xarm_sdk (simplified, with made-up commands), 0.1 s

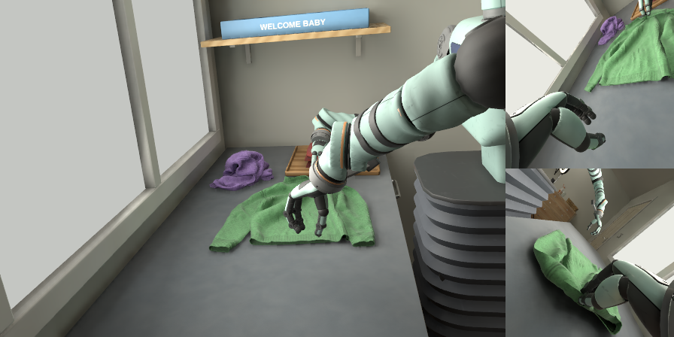R 425 -216 826, 8 38 -92, 19 90 39, 0, tips 12 32 105, 17 42 105, 3 40 106. L 410 261 902, 0 0 -100, -87 49 0, 26, tips 13 -20 104, 18 -58 105, 4 -58 105. Base. Camera 329 1025 1290, 21 -92 -32, -98 -20 -9
right.set_servo_cartesian([424.7, -215.9, 826.0, 157.0, -0.2, 167.9])
right.set_gripper_position(0)
right.move_thumb(11.8, 32.0, 105.4)
right.move_index(17.2, 41.8, 105.4)
right.move_middle(3.2, 40.0, 105.9)
left.set_servo_cartesian([410.4, 261.0, 901.8, -179.9, 0.0, -119.5])
left.set_gripper_position(275)
left.move_thumb(12.8, -19.7, 104.2)
left.move_index(17.8, -58.5, 105.2)
left.move_middle(3.8, -58.1, 105.1)
base.move(0.0, 0.0, 0.0)

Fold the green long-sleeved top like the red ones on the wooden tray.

right.set_servo_cartesian([421.2, -225.5, 820.1, 150.6, -0.1, 167.8])
right.move_thumb(15.2, 57.1, 94.5)
right.move_index(16.1, 26.0, 97.8)
right.move_middle(4.2, 31.6, 101.2)
left.set_servo_cartesian([410.5, 261.0, 901.9, -179.9, 0.1, -119.4])
left.set_gripper_position(271)
left.move_thumb(13.0, -19.8, 104.0)
left.move_index(17.8, -57.9, 105.5)
left.move_middle(3.8, -58.2, 105.0)
base.move(0.0, 0.1, 0.0)
